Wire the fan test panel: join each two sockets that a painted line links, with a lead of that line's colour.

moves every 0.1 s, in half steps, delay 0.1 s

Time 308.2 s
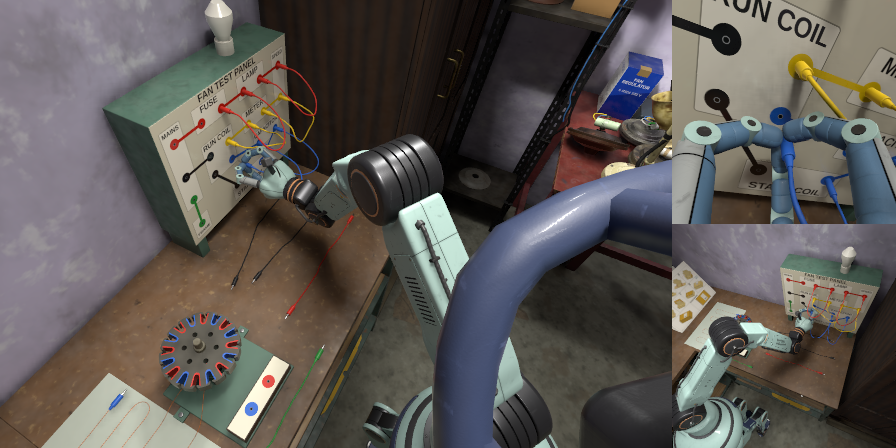C550 R450659431416501555554517582006t500490631i511501634m489503634e524591348

Ri491500495m509498495
Rt500501500
Ri492500496
Rt500500501
Rm508498496
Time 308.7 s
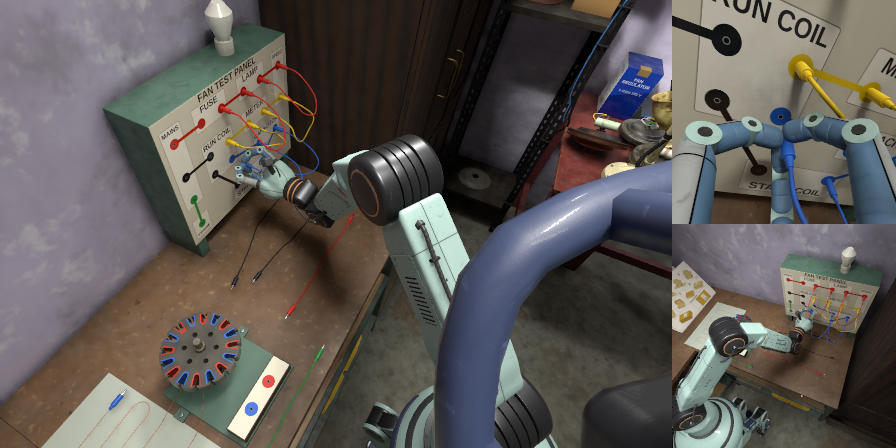C550 R450659431416500555554517582005t500490631i511501634m489503634e524591348

R494500501502502500500
R490500504504504499500t500499500i493501497m507499497
R487500506502504500500
R487498506502504500500
R487498506m507499497
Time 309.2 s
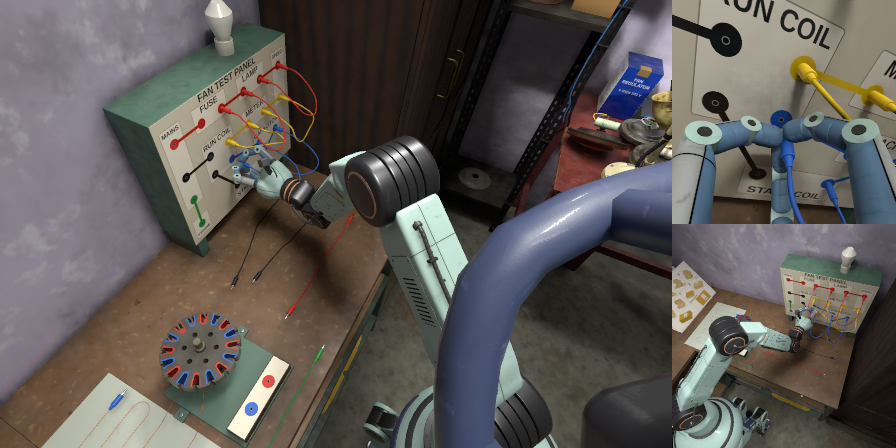C550 R448659432418500557556515581006t500489632i511502634m489504635e523592348

R487500506m507499496
R487502506t500501501i498503498m504501497
R489502506i497503498m504502497
R490500504m505502497
Ri496503499
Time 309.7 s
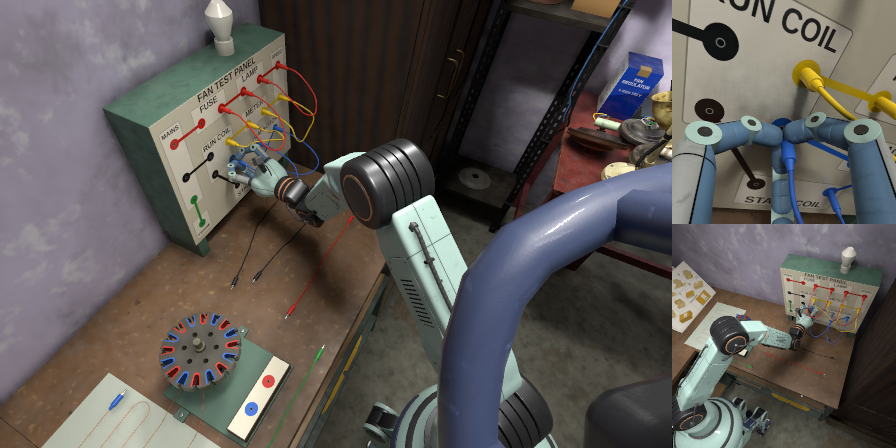C550 R445659433418499557557515581007t500490633i511504633m488505634e522593348

Ri495503498m506500497
hold
R500500500i494502498m507499497
Ri493501497m507499496
Rm508498496
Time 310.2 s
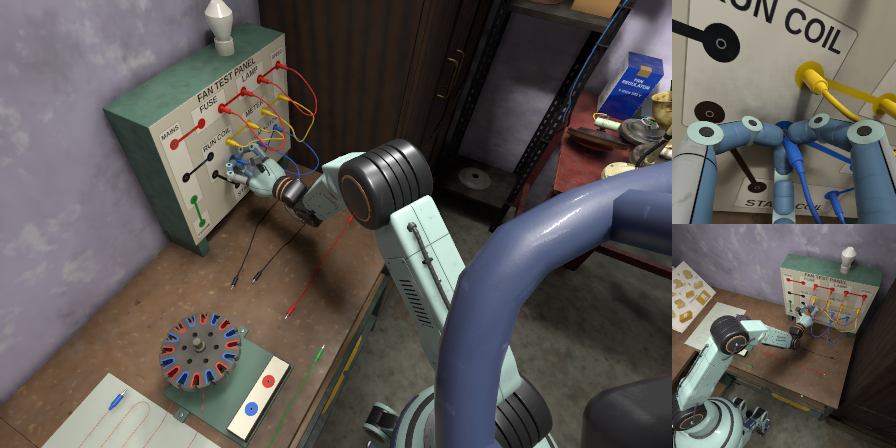C550 R444659433418499557557515581008t500490633i511506634m489506634e521593348

Ri492500497
Ri492500496m509498496
R500498502500500502500i491499496
Rm509498495
Ri490499495m510498495
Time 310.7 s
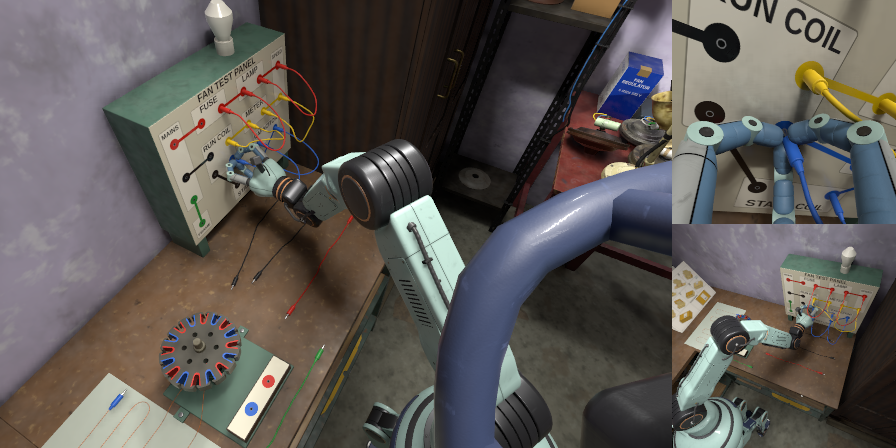C550 R444659433418499557557515581007t500490633i511506634m489506634e521594348

hold
hold
R498500502i490499494m511498494
R494500503i489499494m512498494
hold
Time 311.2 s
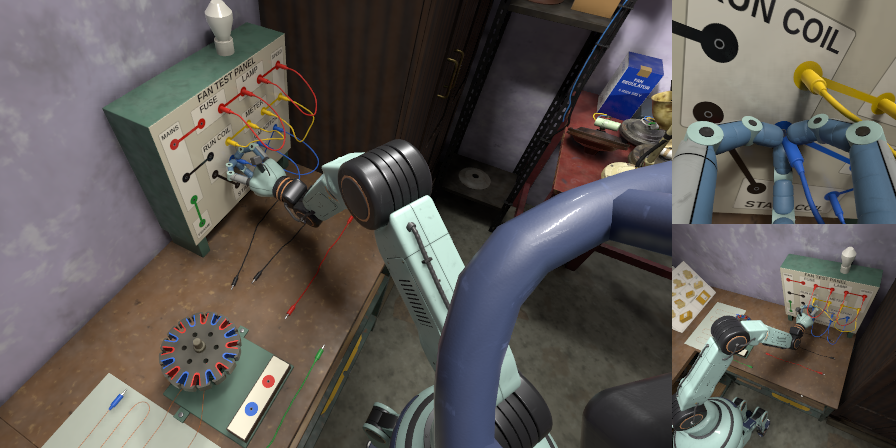C550 R444659434418499557557515581007t500490633i511506634m489505633e521594348

Rm512498494
Ri488498493m513498493
hold
hold
R504500497i487498493m514498493
R509500494
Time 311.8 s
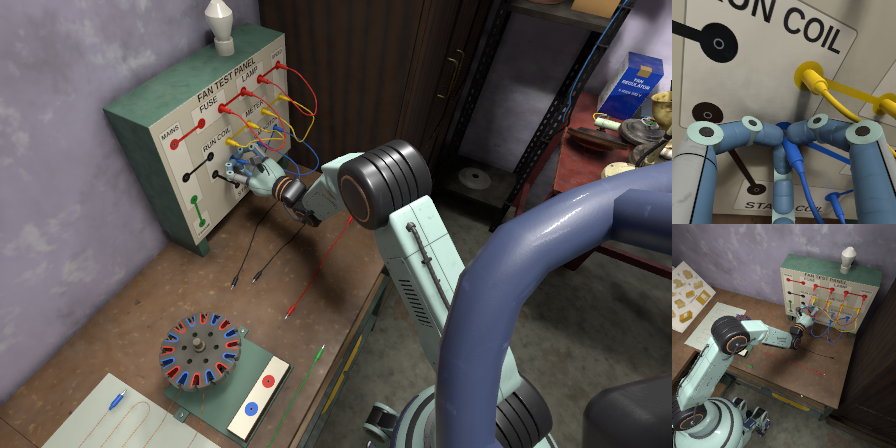C550 R444659434418499557557515581006t500490633i511505634m489505633e521594348

R513500494i486498492m514498492
R513500494m514498492
R508502497m515498491
Ri485498491
hold
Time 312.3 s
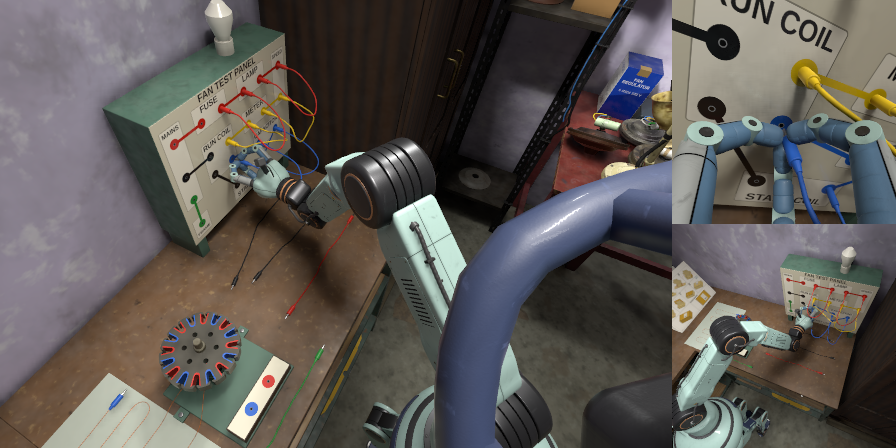C550 R447659432418499557557515581006t500490633i511505634m490505634e522593348

Ri484498490
R500500500498502500500
R500500500490502504500m516498490
R500498498483504507500i483498489
R498498498479504508500
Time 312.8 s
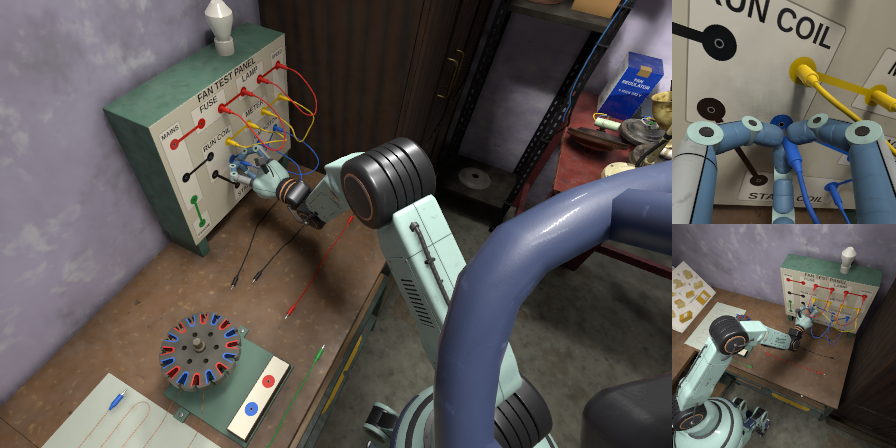C550 R447659432419500559557522579006t500490633i511505634m490505634e522592347

R498498500477504508500
R498500500477506508500i483498488m517498489
R500500500479506508500i482498488
R500500500479504508500
R498498500477504508500m518498489
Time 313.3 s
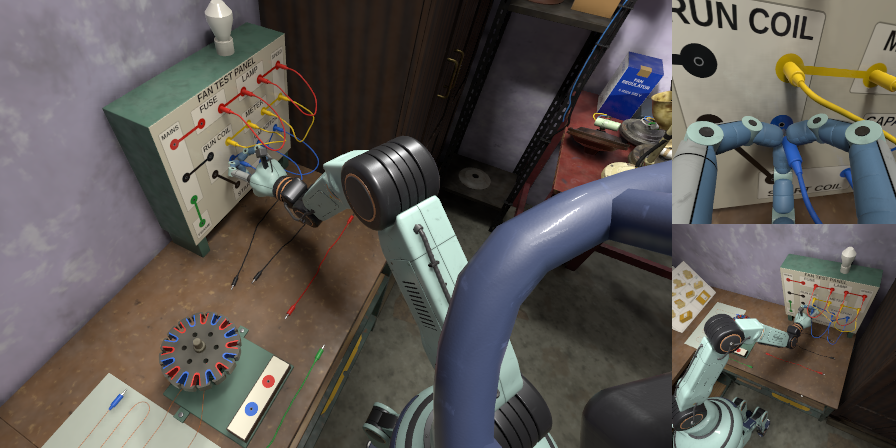C550 R446659432421507561558542570006t500490633i510505633m490505633e522589344

R498498500477506508500i482498488m518498488
R498498498479506508500i481498488
R498500498479504508500i481498487
R498500500481504505500
R494498503488502504500m519498488
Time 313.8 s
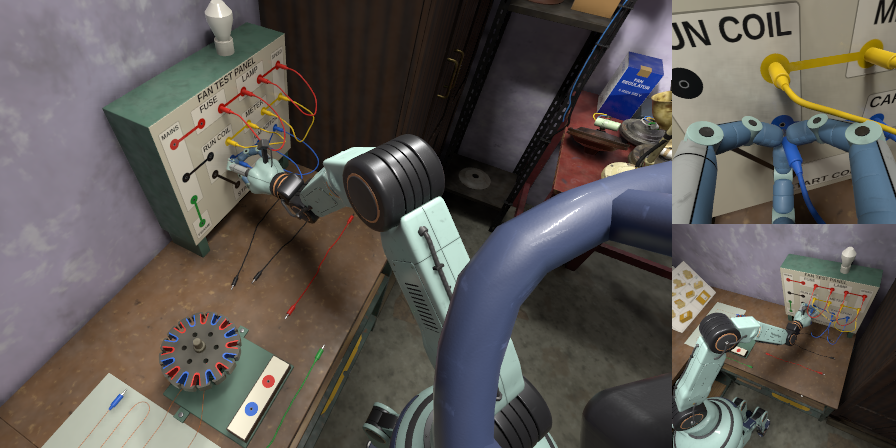C550 R446659432424515563558559557006t500490633i510505633m490505633e523587342

R489498506i480497487
R487500506m519498487
R489500506i480497486
hold
Ri479497486m520498487
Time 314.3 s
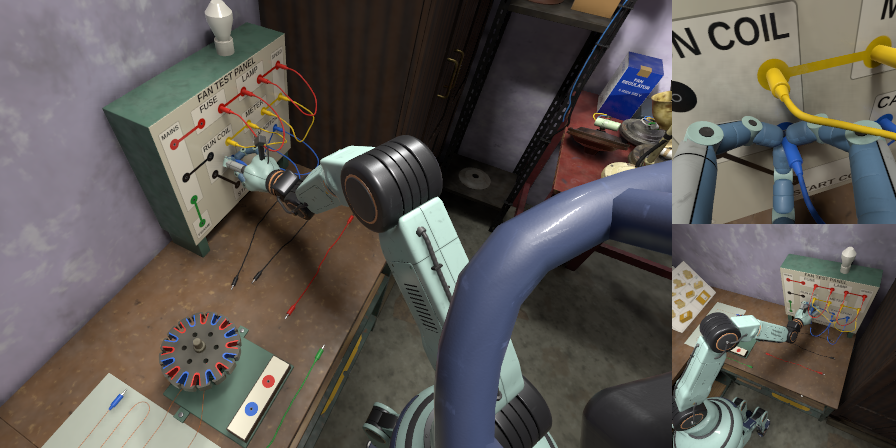C550 R444659434423515563557560556006t500490633i510505633m490505633e522588342

hold
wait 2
R494500503i478497486
R491500506m521498487
R489500506
R489500506i478497485
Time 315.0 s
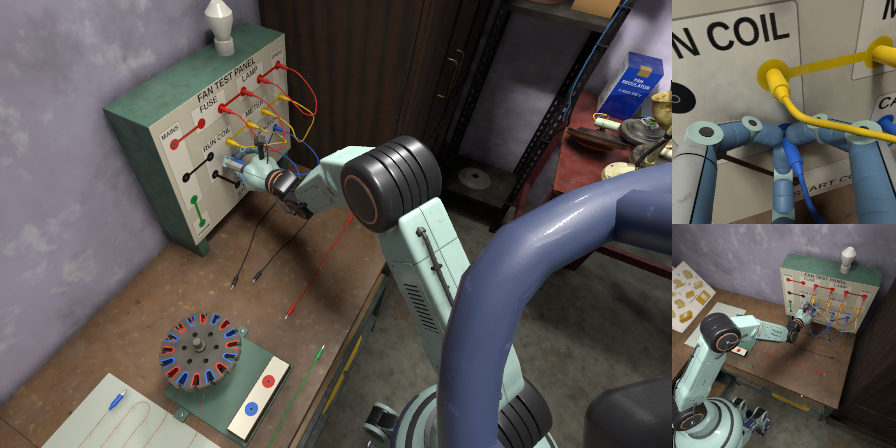C550 R443659434423515563557560556005t500491632i510505633m490505633e522588343

Rm521498486
R491500506i477497485
Rm522498486
Rt500498502
R498502502500500500500i477497484
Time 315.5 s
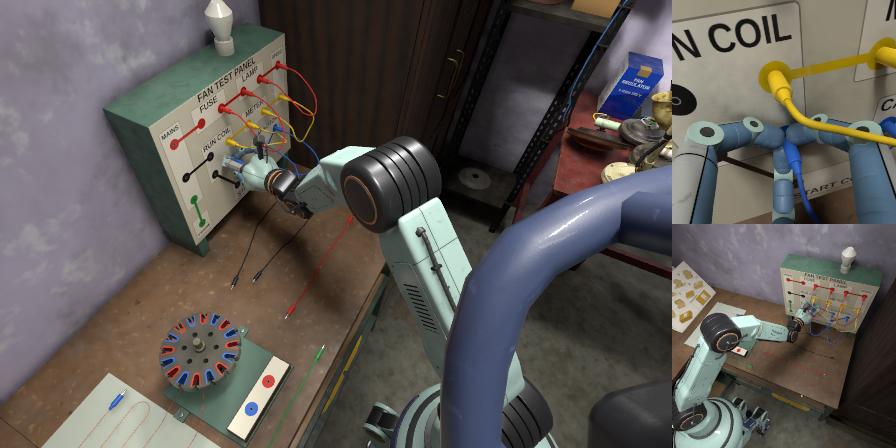C550 R443659434423515562557560556005t500492631i510505633m490505633e522588343

hold
Rm522497485
Ri476497484
R500500500500500500500t500498502i476497483m523497485
hold
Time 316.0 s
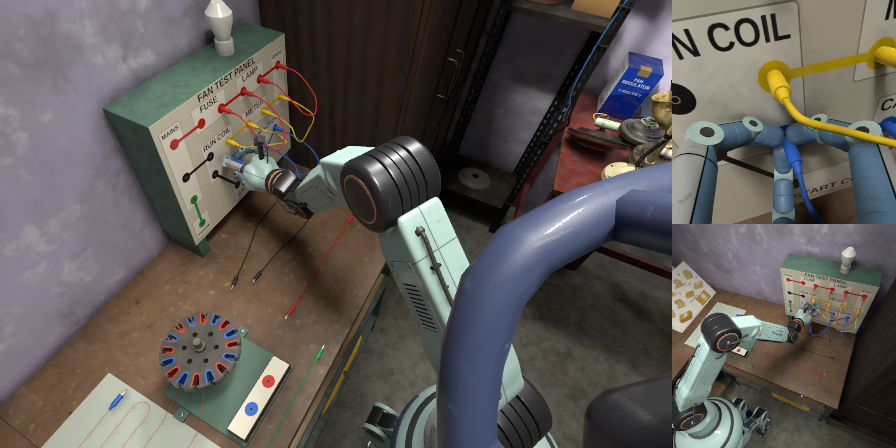C550 R443659434423514562556561556005t500491632i510505633m490505633e522588343

Rm523497484
Rt500498501i476497482
Rt500497501m523498483
R496500503t500492500i480500483m519500484
R490500504500502498500t500491500i481501483m518501484
R490500504t500490501i482501484m517501485
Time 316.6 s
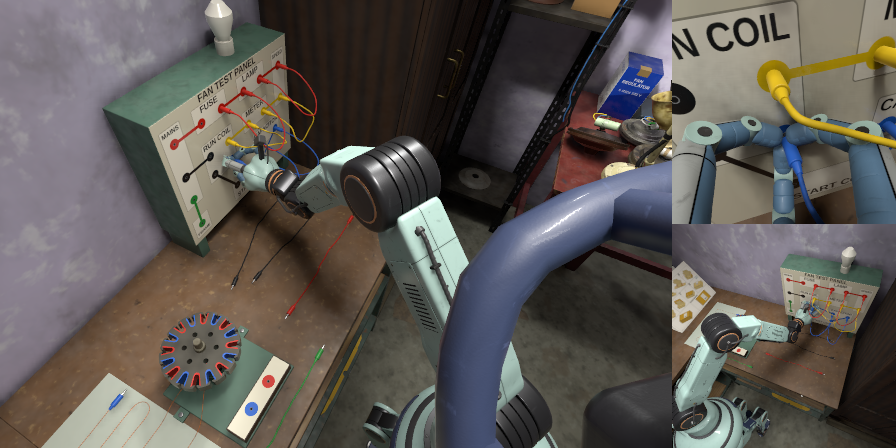C550 R443659434423514562556560556007t500489630i510505632m490506632e522588343

R490500504500502498500t500490504m517501486
R492500503t500489505i483501486m517501487
Rt500488506i484502487m516502488
Rt500486507i486503489m514503489
Rt500486507i487503490m514503490
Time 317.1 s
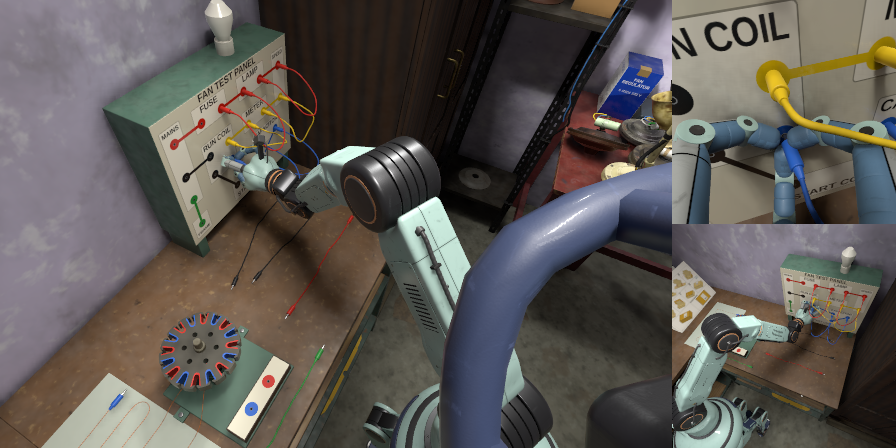C550 R443659434423514562556560556012t500485630i510508629m489508629e522589343

R498498500503494504500t500488507i488502492m513502492
R510500496509480515500t500492506i491501495m510501495
R523504492509474519500t500503500i498498500m502498500
R535504488509474519500t500514493i494493497m506493497
R529500489506482513500t500521486i487489490m513489490
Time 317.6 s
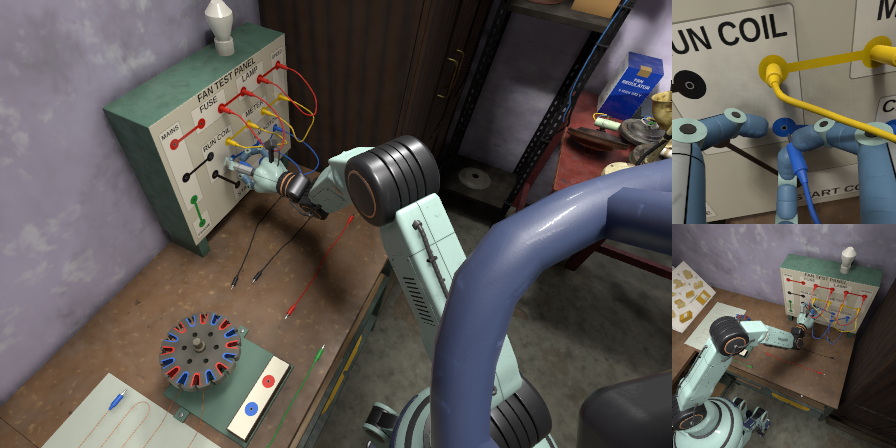C550 R447659432413501549539562568015t500482633i511508629m488508630e525593350

R513502494t500523483i478486480m522486479
Rt500518487i476487476m525487475
Rt500515490i475488477m525488476
R496500501m525488476
R492500503t500516488i475488476m525489476
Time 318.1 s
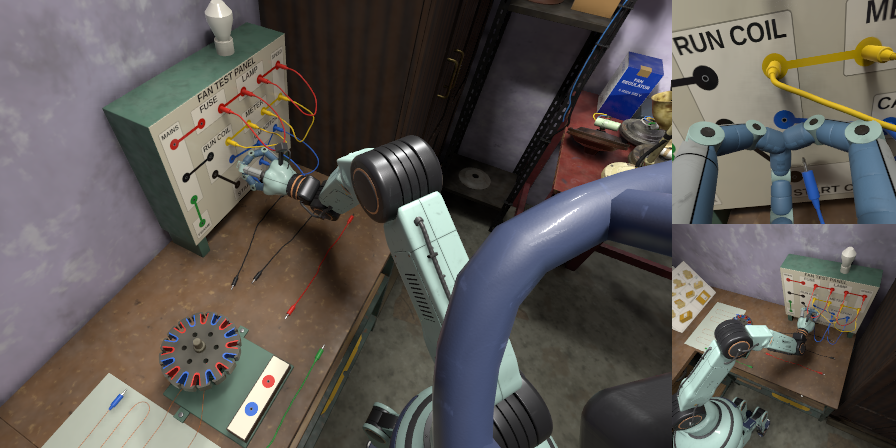C550 R449659431411499546535562570000t500495628i508502628m491502628e526594351

R489500506t500517487i474488475m526488475
R491500506t500500505i498501504m502502504
Rt500501504i497501503m503501503
Rt500502502i497500502m504500502
Rt500505500i495498499m506498499
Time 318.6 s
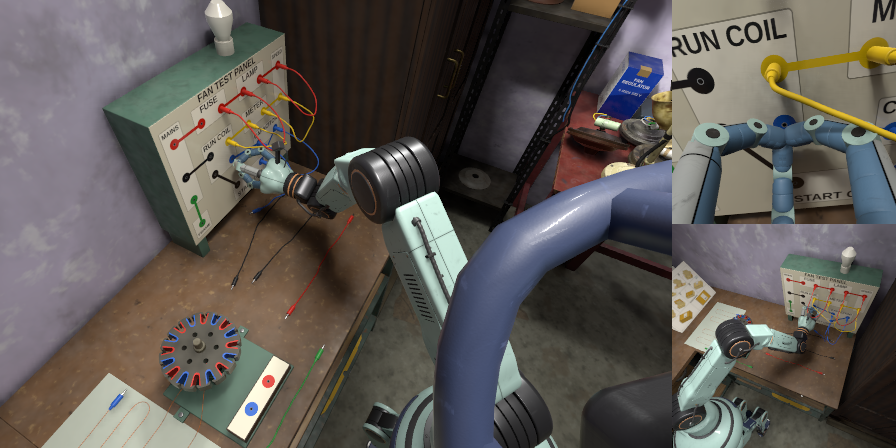C550 R447659432411499545535562570000t500495634i508504634m491504634e525595351

Rt500505499i494497498
Rt500503498i495498497m505498497
Rt500501498
Ri496498497m504498497
Rt500502497i495498496m505498496
Ri495498496
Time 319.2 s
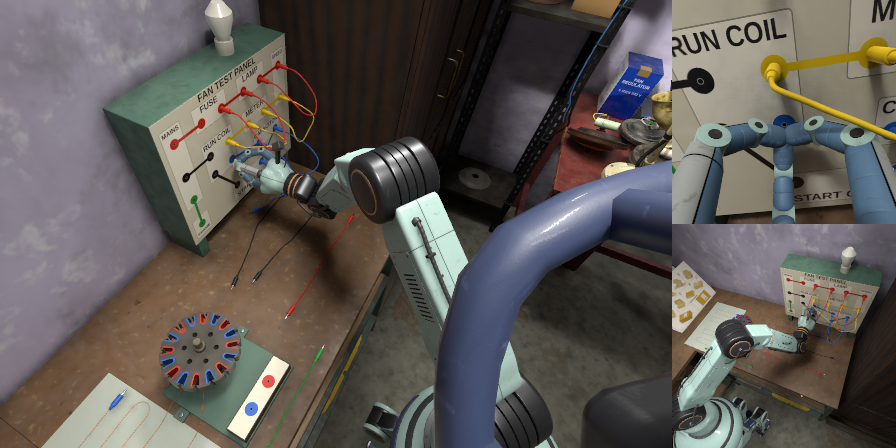C550 R447659432411499546535562570000t500494633i507504634m493504634e525595351

Rm506498496
Ri495498496
R509500494t500501498i496498497m504499497
R530498483495504497500t500493499i503503498m497503498
R554498471489506494500t500482501i513508499m487509499
R570502460482508491500t500478500i517510499m483511499
R574510457471508486500
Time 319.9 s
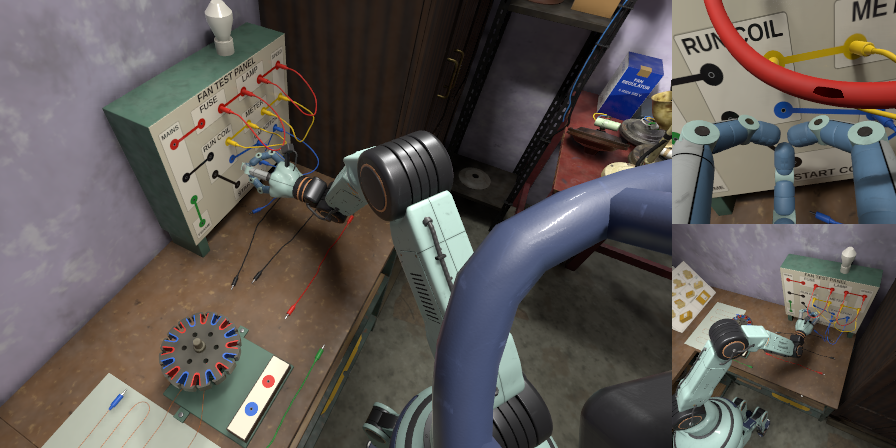C550 R458659427413506549541566563024t500479634i516510632m484510633e530587347

R564514459456506479500t500492499m492504500
R555518465445508473500t500498499i503502500
R547524468444514467500
R540532471447522464500t500501500i500499500m500499500
R530538475457528462500
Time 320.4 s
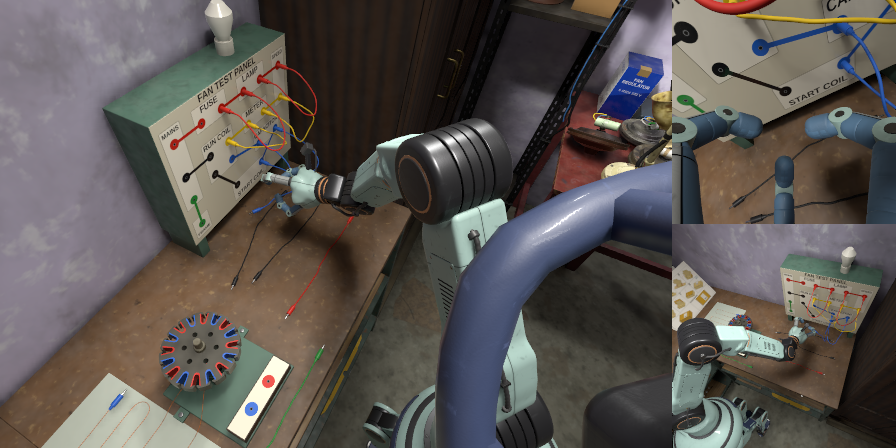C550 R472667417426549546564573525040t500472632i524514632m476514633e537573332

R521542480464534463500
R513546490471542470500
R506546501476552478500
R498544514482560489500
R492540526489566498500
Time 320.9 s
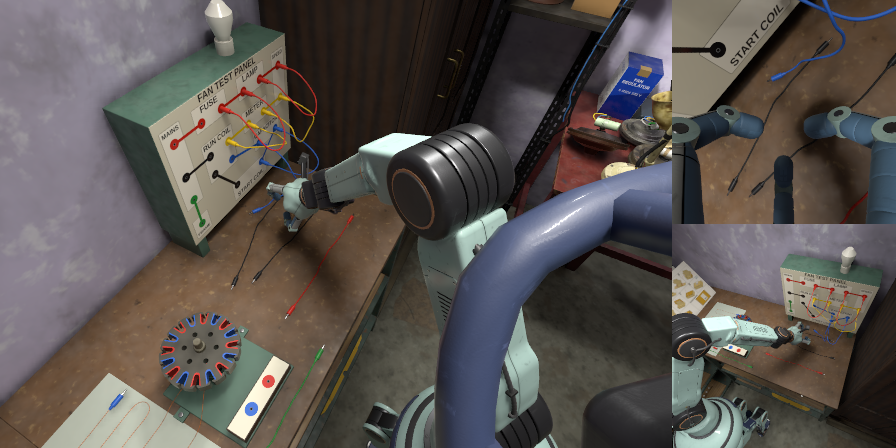C550 R477679416461575553578557475039t500472632i524513632m476514633e532573328

R487538533496566501500
R484536539506562501500
R482538550520558499500
R479542558528546495500
R479544560524530496500
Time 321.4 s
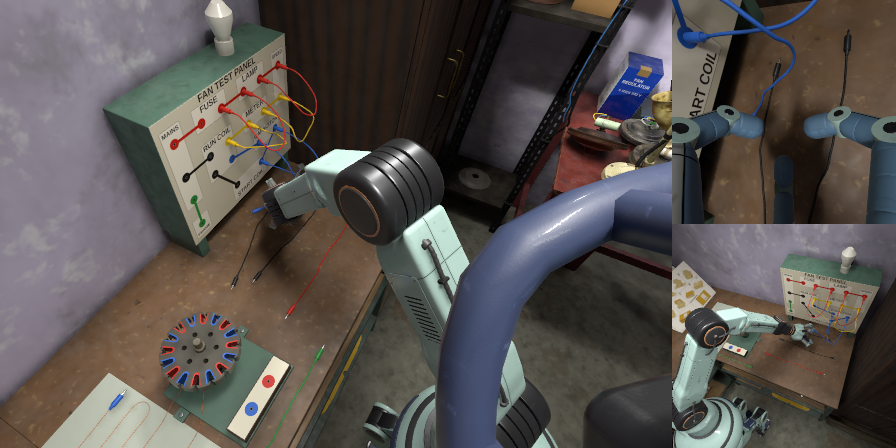C550 R473689429495569572555562444039t500472632i524513632m476513633e516586336

R487546559518518499500
R496542551510510500500
R501532540
R501516520
R501506504
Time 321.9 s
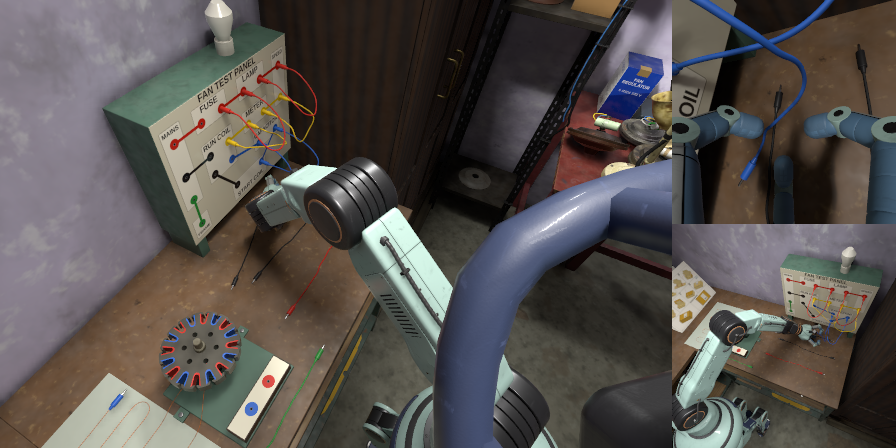C550 R472698441503563578550567444039t500472632i524513632m476513633e510599344

hold
hold
R500508512
R500518524
R499522531
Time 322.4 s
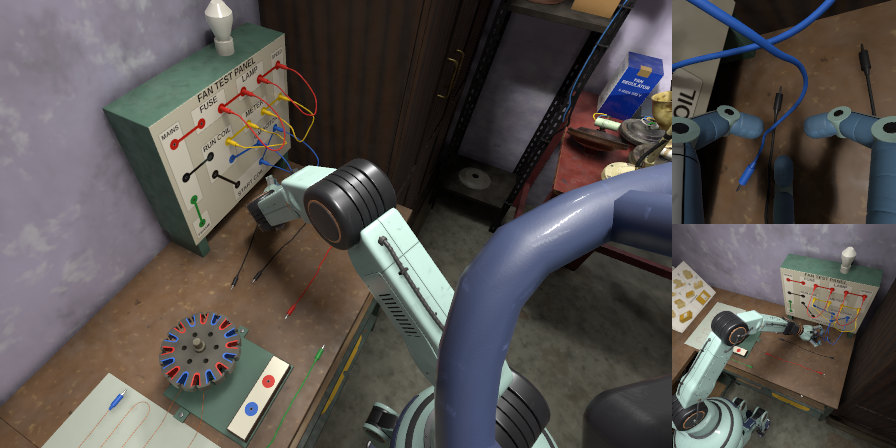C550 R471700443502563578550567445039t500472632i524513632m476513633e510602345

R501522530
R501520528500500502500
R500518526
R499512516
hold
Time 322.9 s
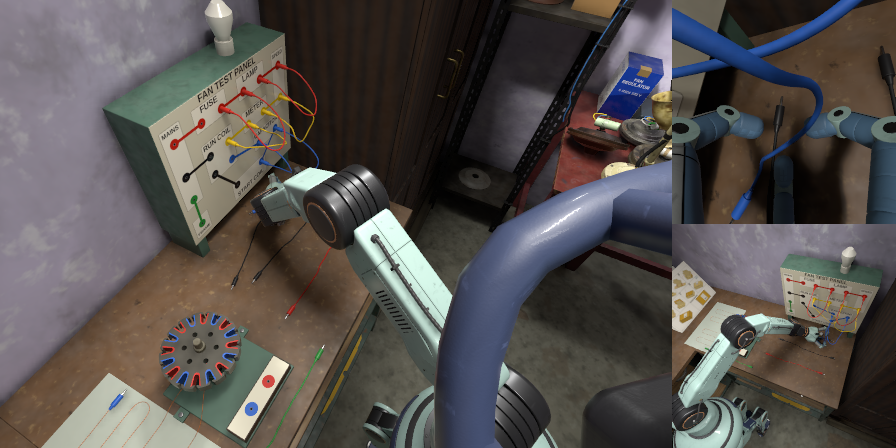C550 R471705450502563578549567444039t500472632i524513632m476513633e509608350

hold
Rt500505500i496498500m504498500
hold
Ri496498500m504498500
Rt500503500i496498500m504498500
Rt500503500i496498500m504498500
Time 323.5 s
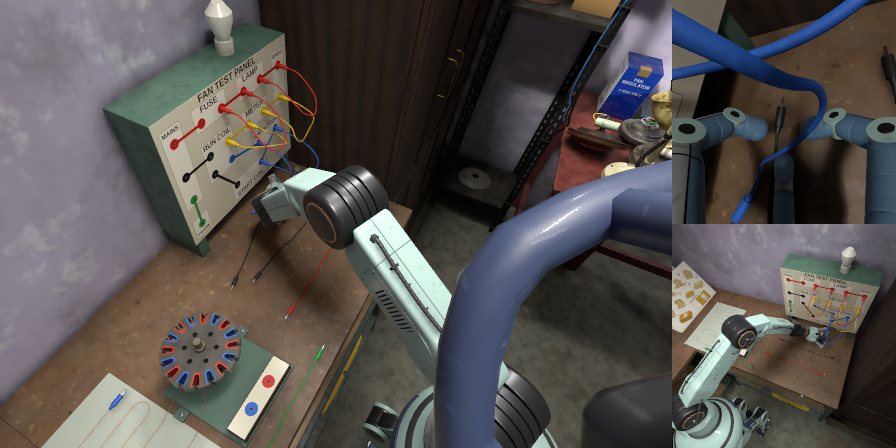C550 R471705450502563578549567445030t500477632i520511632m480512633e509608350

Ri496498500m504498500
Rt500503500i496498500m504498500
Rt500503500i496498500m504498500
Rt500504500i496498500m504497500
Rt500504500i496498500m504497500
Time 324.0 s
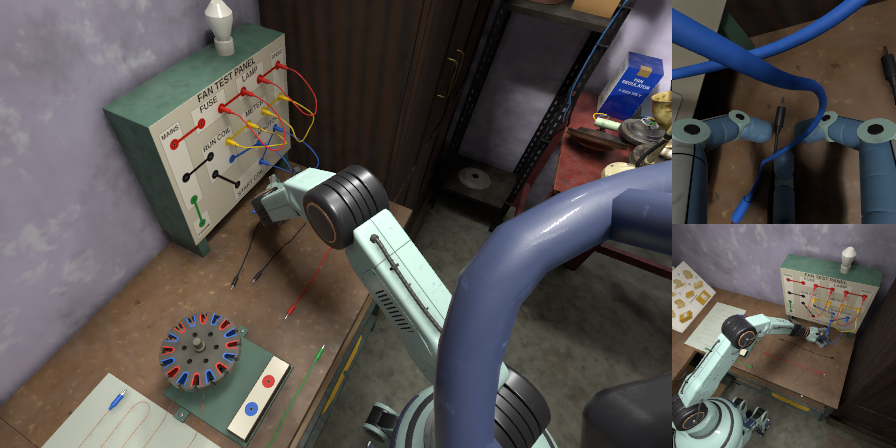C550 R471705450502563578549567445019t500481633i515508632m485509633e509608350

Rt500504500i496498500m504497500
Rt500504500i496498500m505498500
Rt500504500i496498500m505498500
Rt500504500i496498500m505498500
Rt500505500i496498500m505497500
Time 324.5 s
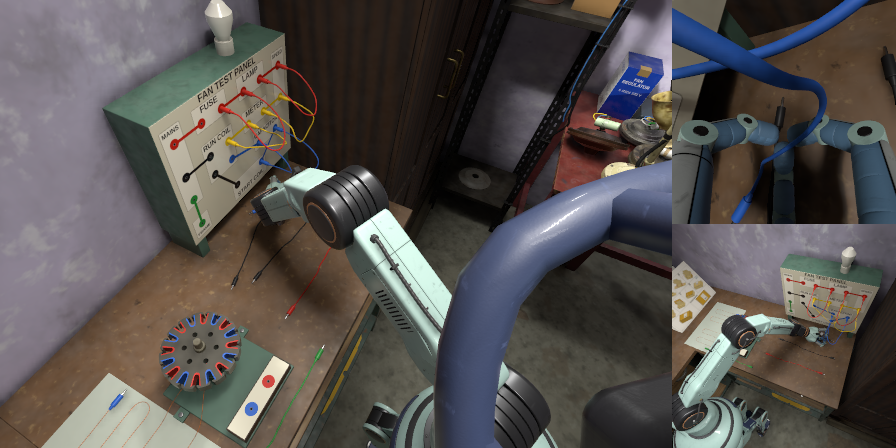C550 R471705450502563578549567445006t500488633i509505632m492505633e509608350

Rt500505500i496497500m504497500
Rt500505500i496497500
Rt500503500i498499500m502499499
Rt500503498i496498497m505497496
Rt500503497i495498496m506497496
hold
R502500498500500498500
R508492487499494492500
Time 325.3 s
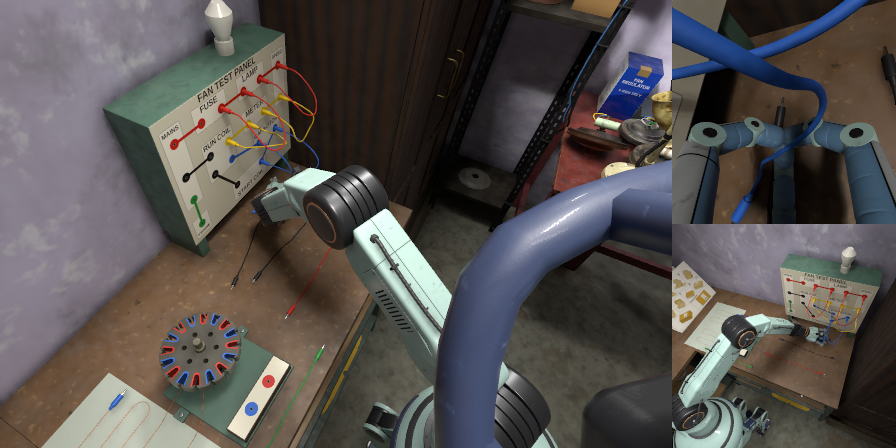C550 R471705450502563578549567445000t500492633i507504633m494503634e509608350

R512484474499486484500
R515480467499474470500t500504497i495497496m507496495
R519482465499462458500t500505497i494496496
R519486465498456452500
R517490467500454451500m507496495
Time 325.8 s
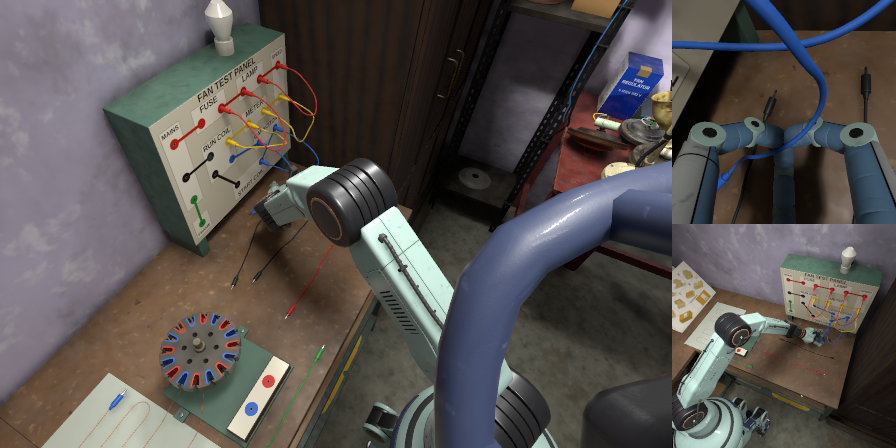C550 R475701442501563578576550459000t500492633i506504633m494503634e512599345

R517492469500454449500
R517496469500454449500
R518498471502454451500
R518502471502456451500
R519504468502456449500
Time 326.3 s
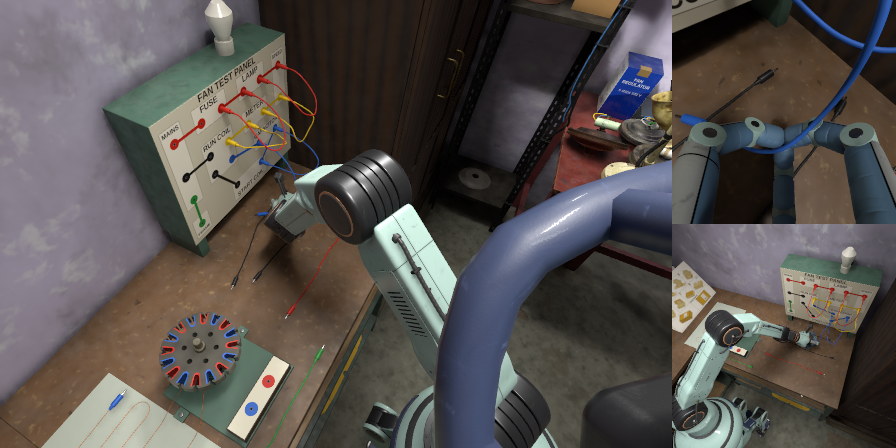C550 R480700434496562578600507499000t500492633i506504633m494503634e514593341

R519506468502456449500
R525508469502456449500
R532512472500458453500
R544518485500470462500
R552522498498486474500
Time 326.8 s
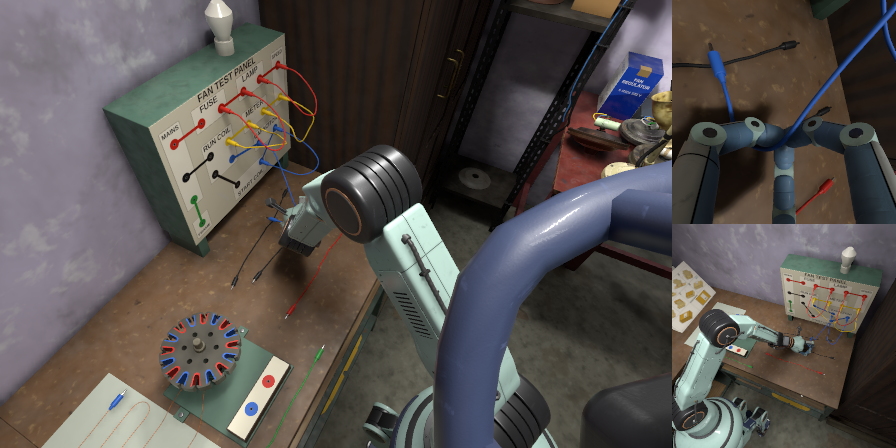C550 R487702426494562578585462537000t500492633i506504633m494503634e517590340

R551522512498500486500
R542518523499506494500
R534516525500508498500
R525512518500506500500
R514506510
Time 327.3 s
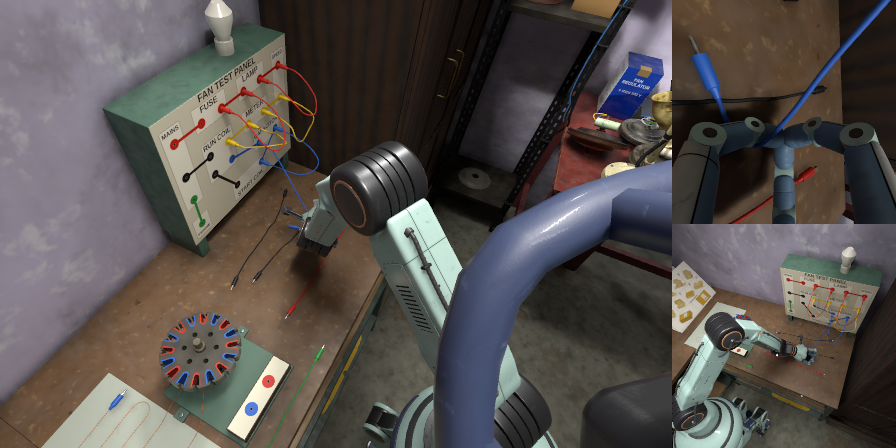C550 R499707430500564577581454537000t500492633i506504633m494503634e519592345

hold
hold
hold
R506490485500504498500
R511478470500506498500
